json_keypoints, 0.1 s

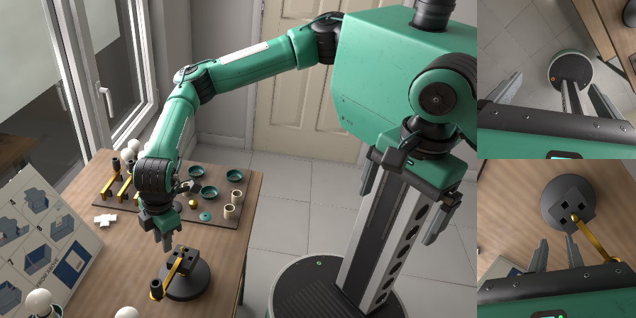R 660 -126 137, 0 0 -100, -13 99 0, 28. L 411 253 443, 0 0 -100, 0 -100 0, 110. Base. Camera 850 454 840, -45 -66 -60, -84 54 4
{"right": {"points": [660.0, -126.1, 256.9, 663.5, -149.7, 136.8, 657.1, -101.8, 137.0]}, "left": {"points": [411.0, 253.4, 563.0, 410.8, 188.3, 443.0, 410.8, 318.3, 443.0]}, "base": [0.0, 0.0, 0.000]}

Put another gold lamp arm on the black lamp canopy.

{"right": {"points": [652.7, -169.9, 257.9, 647.7, -193.2, 137.9, 658.1, -146.1, 138.0]}, "left": {"points": [411.3, 253.5, 562.8, 411.0, 188.6, 442.8, 410.9, 318.6, 442.9]}, "base": [-0.1, -0.1, 0.000]}
